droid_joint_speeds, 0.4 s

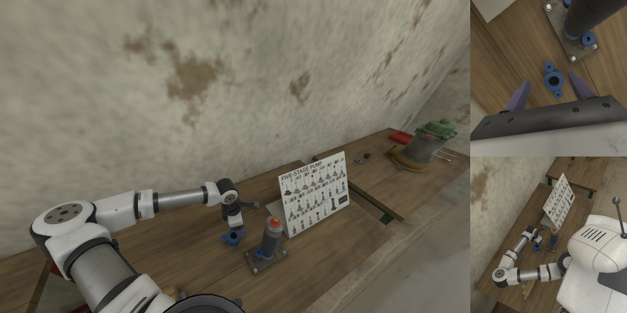R joints -38 92 104 131 94 66 15, 543 -202 118, -7 -19 -98, -95 30 0, 75. Torso joints 671. Base. Camera 247 -38 735, 71 -35 -61, -44 -90 0

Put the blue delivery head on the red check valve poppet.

[-0.03, -0.04, 0.19, -0.05, 0.08, -0.03, 0.55, 0.32, -0.007, 0.000, 0.000, 0.000]
